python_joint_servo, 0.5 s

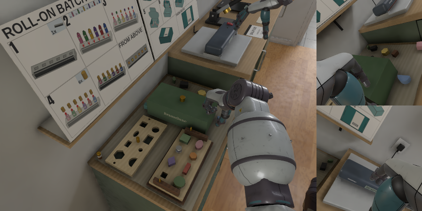R joints 94 74 -94 121 45 -56 63, 632 -346 285, 4 0 -100, 100 -2 4, 119, tips 21 -14 152, 30 130 154, 6 130 155. L joints 36 44 -48 123 23 -67 31, 560 107 132, 7 3 -100, -89 46 -4, 26, tips 21 -26 153, 22 -90 155, 9 -54 93. Torso joints 535. Camera 357 695 783, 45 -55 -70, -79 -62 -2
right.servo_j([1.632, 1.297, -1.648, 2.114, 0.782, -0.978, 1.097])
right.gripper.move(0.119)
right.move_thumb(0.021, -0.014, 0.152)
right.move_index(0.030, 0.130, 0.154)
right.move_middle(0.006, 0.130, 0.155)
left.servo_j([0.637, 0.769, -0.839, 2.139, 0.409, -1.166, 0.545])
left.gripper.move(0.026)
left.move_thumb(0.021, -0.026, 0.153)
left.move_index(0.022, -0.090, 0.155)
left.move_middle(0.009, -0.054, 0.093)
torso.move(0.535)

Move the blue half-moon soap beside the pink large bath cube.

right.servo_j([1.630, 1.297, -1.650, 2.113, 0.781, -0.977, 1.098])
left.servo_j([0.807, 0.692, -1.030, 2.001, 0.708, -0.983, 0.035])
left.gripper.move(0.027)
